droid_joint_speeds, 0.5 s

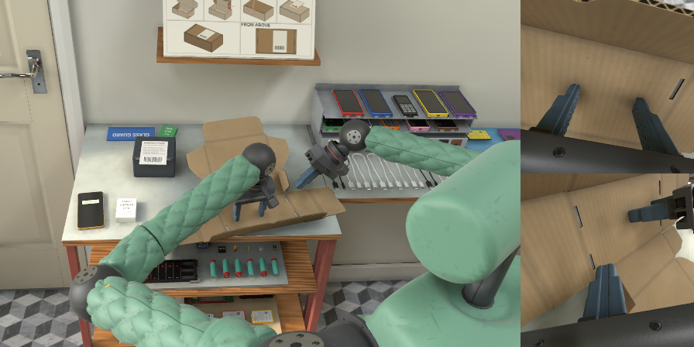R joints 70 49 -76 101 102 -56 44, 807 -127 67, 9 67 -74, -1 74 67, 0. L joints 62 28 -67 102 60 -99 64, 780 33 16, 14 0 -99, 2 100 0, 61. Torso joints 620. Base. Camera -291 508 1062, 72 -33 -61, -36 -93 8

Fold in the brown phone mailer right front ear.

[0.00, 0.41, -0.18, 0.65, -0.74, 0.12, 0.51, 1.00, 0.00, 0.00, 0.00, -0.01, 0.00, 0.01, -0.01, 0.44, 0.001, 0.000, 0.000, 0.002]
